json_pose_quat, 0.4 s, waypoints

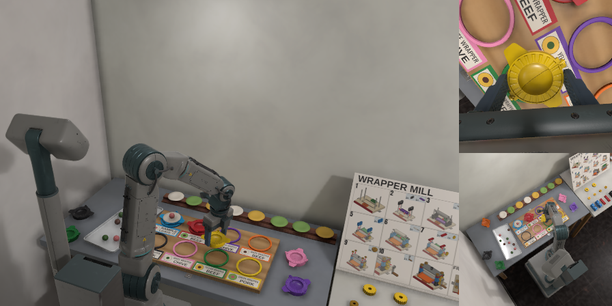R 385 -128 88, 4 9 -99, 92 -39 0, 75. Base. Camera -743 -559 1071, 84 29 -46, 34 -94 3
{"arm": {"position": [0.385, -0.128, 0.088], "rotation": [0.028, -0.832, -0.552, -0.043], "gripper": 0.075}, "base": [0.000, 0.000, 0.000]}

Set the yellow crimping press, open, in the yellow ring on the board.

{"arm": {"position": [0.364, -0.226, 0.086], "rotation": [0.023, -0.868, -0.495, -0.042], "gripper": 0.070}}
